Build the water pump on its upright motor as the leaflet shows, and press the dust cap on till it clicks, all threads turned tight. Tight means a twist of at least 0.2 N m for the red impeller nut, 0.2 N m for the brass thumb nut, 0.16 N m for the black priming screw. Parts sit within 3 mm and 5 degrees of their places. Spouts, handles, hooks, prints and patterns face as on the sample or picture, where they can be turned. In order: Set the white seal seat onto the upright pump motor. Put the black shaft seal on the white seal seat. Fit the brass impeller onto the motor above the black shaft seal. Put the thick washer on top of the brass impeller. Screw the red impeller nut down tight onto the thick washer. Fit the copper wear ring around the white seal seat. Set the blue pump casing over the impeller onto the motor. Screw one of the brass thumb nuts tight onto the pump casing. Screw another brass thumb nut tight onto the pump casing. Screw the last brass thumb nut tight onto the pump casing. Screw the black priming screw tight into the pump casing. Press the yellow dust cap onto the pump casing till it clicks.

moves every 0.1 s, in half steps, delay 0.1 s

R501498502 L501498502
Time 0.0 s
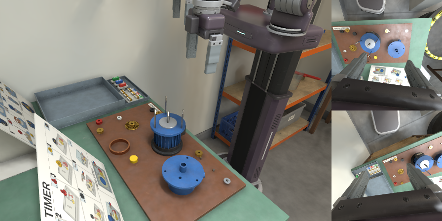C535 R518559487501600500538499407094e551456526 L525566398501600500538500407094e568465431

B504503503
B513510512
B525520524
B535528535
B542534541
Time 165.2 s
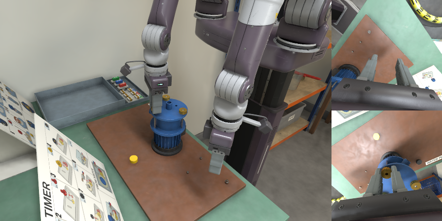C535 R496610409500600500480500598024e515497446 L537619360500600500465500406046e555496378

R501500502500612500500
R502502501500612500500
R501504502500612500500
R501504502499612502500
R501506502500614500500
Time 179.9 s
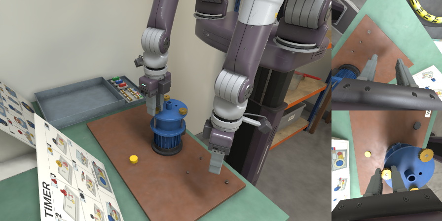C535 R496612409500600500573500568025e514498445 L537619360500600500465500406046e555496378

R502498499500616500500
R502498499498616501500
R502498499498614501500
R502498499499614502500
R502498499500614500500
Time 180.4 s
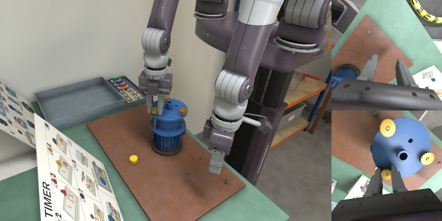C535 R496612409500600500596500471025e514498445 L537619360500600500465500406046e555496378

R501498498498616501500
R501498498498616501500
R500498500499614502500
R500498500500614500500
R500498500499616502500
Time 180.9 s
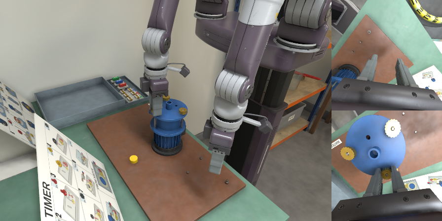C535 R496612409500600500523500403025e514499445 L538619360500600500465500406046e555496378

R500498500499616502500
R500498500499614502500
R500498500498612501500
R501498502498612501500
R501498502498612501500
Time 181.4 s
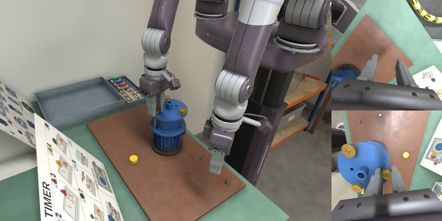C535 R496612409500600500426501433025e514499445 L537619360500600500465500406046e555496378

R501498502499612502500
R501496502500612500500
R501496502500584500500
R501496502499540502500
hold
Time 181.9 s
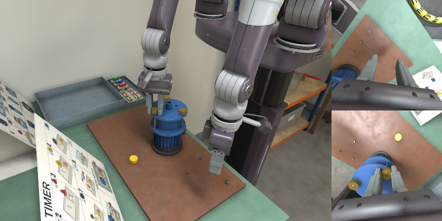C535 R496612409501600500402500522024e514499445 L537619360500600500465500406046e555496378

hold
R501496502500492500510
R501496502500452500509
R501498502500410500500
R501500502500392500500
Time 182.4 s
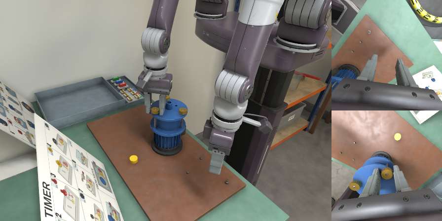C535 R496612408500600500401500513033e514498445 L538619360500600500465500406046e555496378

R501500502500388500500
R501498502500388500500
R501498504500386500500
R501498504500386500500
R501498504501388498500
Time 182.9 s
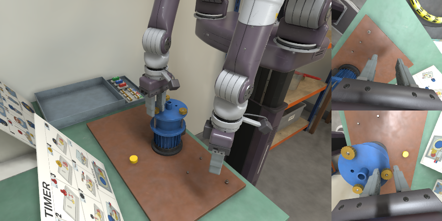C535 R496612408500600500438500421033e514498445 L537619359500600500465500406046e555496378

R499498502501386498500
R499500502500386500500
R501500502500388500500
R501498502500388500500
R501498502500386500500
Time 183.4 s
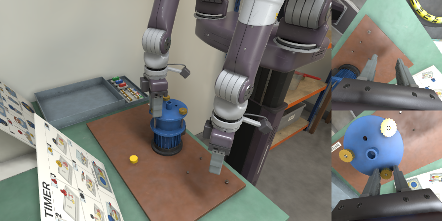C535 R496612408500600500537500407033e514499445 L537619360500600500465500406046e555496378

R501498504500386500500
R501498504500388500500
R499498502500388500500
R499498502502388501500
R501498502502388501500
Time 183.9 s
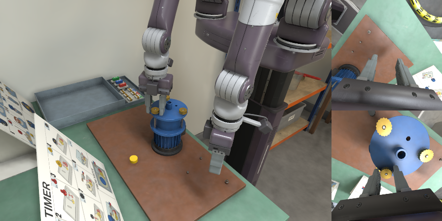C535 R496612408500600500599500486033e514498445 L537619360500600500465500406046e555496378

R501498502500386500500
R501498504500388500500
R501498504500388500500
R501498502500386500500
R501498502500386500500
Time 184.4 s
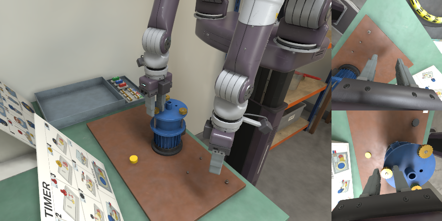C535 R496612409500600500563500578033e514498445 L537619360500600500465500406046e555496378

R501498502500386500500
R499498502500386500500
R499498504500386500500
R501498504500388500500
R501498502500394500500
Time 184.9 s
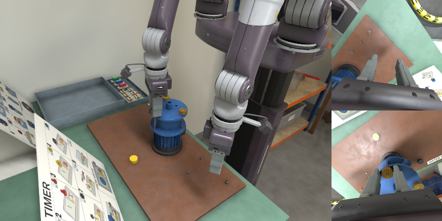C535 R496612408500600500464500593033e514498445 L537619360500600500465500406046e555496378

R501500502500432500500
R501500502500484500467
R501498502500542500500
R499498502500588500500
R502498501500610500500
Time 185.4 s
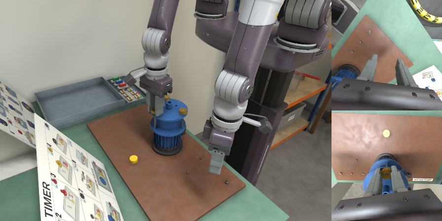C535 R496612409500600500432500573025e514498445 L537619360500600500465500406046e555496378

R502498501498614499500
R502498501498614499500
R502498501500616500500
R502498501499614502500
R502496501499614502500
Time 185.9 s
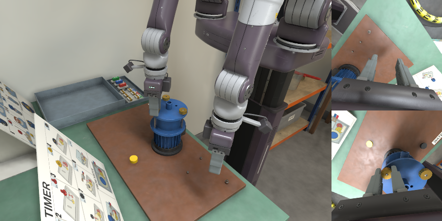C535 R496612409500600500528500596025e514499445 L537619360500600500465500406046e555496378

R502496501500614500500
R502496501498614499500
R502496501498616499500
R502496501498614501500
R502496501499612502500
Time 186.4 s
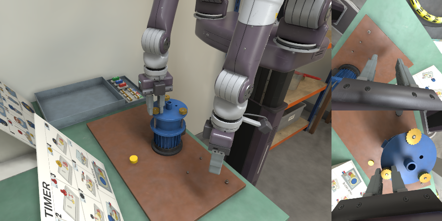C535 R496612409500600500597500523025e514499445 L537619360500600500465500406046e555496378

R502496501500612500500
R502496501500614500500
R502496501499614502500
R502496501499612502500
R502496501499612502500
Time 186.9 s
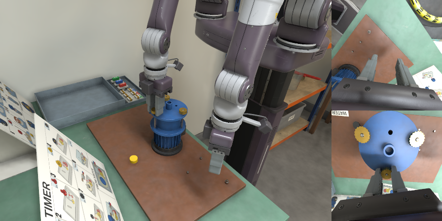C535 R496612409500600500569500428025e514499445 L537619360500600500465500406046e555496378

R502496501499612502500
R502496501499614502500
R502496501499614502500
R502496501498614501500
R502496501498614499500
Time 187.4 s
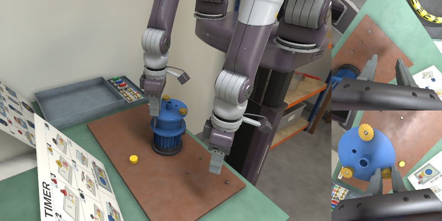C535 R496612409500600501472501404025e514499445 L537619360500600500465500406046e555496378

R502496501498614499500
R502496501499614502500
R502496501499612502500
R502496501498612501500
R502496501498606501500
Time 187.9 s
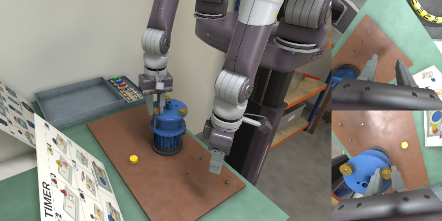C535 R496612409500600501403500477025e514499445 L537619360500600500465500406046e555496378

R502496501499566502500
R502496501500524500500
R502496501500504500500
hold
hold
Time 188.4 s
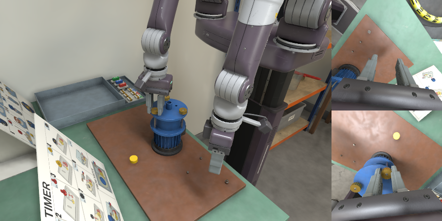C535 R496612409500600500404500527025e514499445 L537619360500600500465500406046e555496378

R502496501500452500510
R502496501500406500509
R501496502500388500500
R501498504500386500500
R501500504500388500500
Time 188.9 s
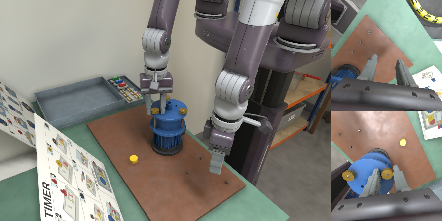C535 R496612408500600500404500473034e514498445 L538619359500600500465500406046e555496378

R501500504501386498500
R501498502501386498500
R499498502500388500500
R501498502500388500500
R501498504500386500500
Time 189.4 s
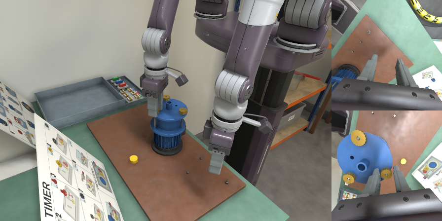C535 R496612408500600500475500403034e514499445 L537619360500600500465500406046e555496378

R501498502500386500500
R501498502500388500500
R501498502501388498500
R499498504500388500500
R499500504500386500500
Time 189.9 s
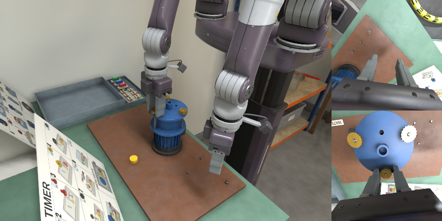C535 R496612408500600500571500430034e514498445 L537619360500600500465500406046e555496378

R501498502500388500500
R501498502500388500500
R501498502500388500500
R501498504500388500500
R501498502500386500500
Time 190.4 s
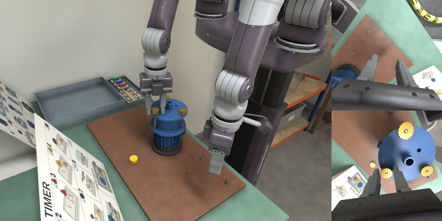C535 R496612408500600500596500526034e514498445 L537619360500600500465500406046e555496378

R501498502500386500500
R501498502500386500500
R499498502500388500500
R499498502500388500500
R501498504500388500500
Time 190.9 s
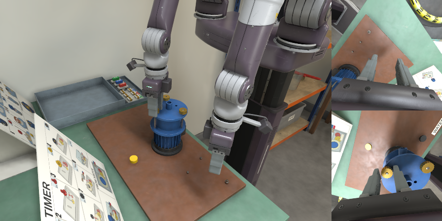C535 R496612408501600500525500597034e514499445 L537619360500600500465500406046e555496378

R501498504500388500500
R501498502498386499500
R499498502498394499500
R499498502500434500500
R501500502500484500466
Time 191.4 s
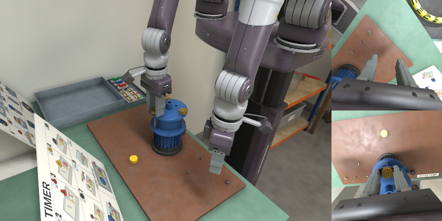C535 R496612408500600500430500572034e514498445 L537619360500600500465500406046e555496378

R501500502500542500500
R504498501500588500500
R504498501499610502500
R504498501499616502500
R504498501500616500500
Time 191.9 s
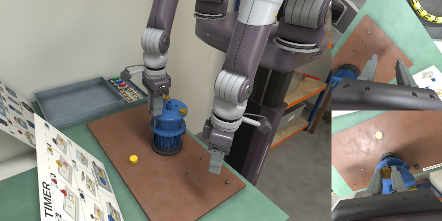C535 R496612409500600500465500594025e514498445 L537619360500600500465500406046e555496378

R504498501500616500500
R504498501498614499500
R504498501498614499500
R504498499500616500500
R502498499500614500500
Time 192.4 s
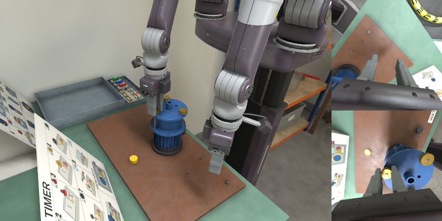C535 R496612409500600500565500576025e514498445 L537619360500600500465500406046e555496378

R502498499498614501500
R502498499498614501500
R502498499498614501500
R502498499500614500500
R502498499500616500500
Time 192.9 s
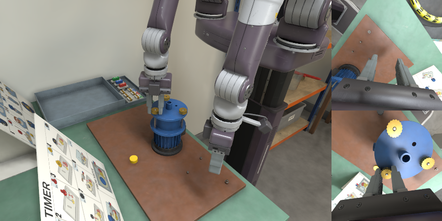C535 R496612409500600500599500483025e514498445 L537619360500600500465500406046e555496378

R502498499498616501500
R501498498498614501500
R500498500499614502500
R500498500499616502500
R501498502500476500500
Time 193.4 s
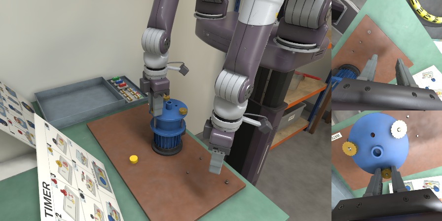C535 R496612409500600500534500406025e514499445 L537619360500600500465500406046e555496378

hold
hold
hold
hold
R501498502498548499500
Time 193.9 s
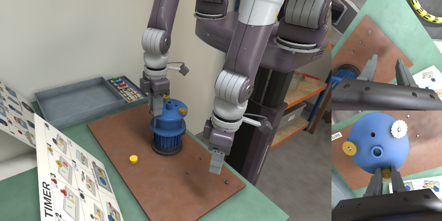C535 R496612409500600501544500410024e514499445 L537619360500600500465500406046e555496378

R501498502498594499500
R501498502500614500500
R501498502500612500500
R501498502499616502500
R501498502499616502500
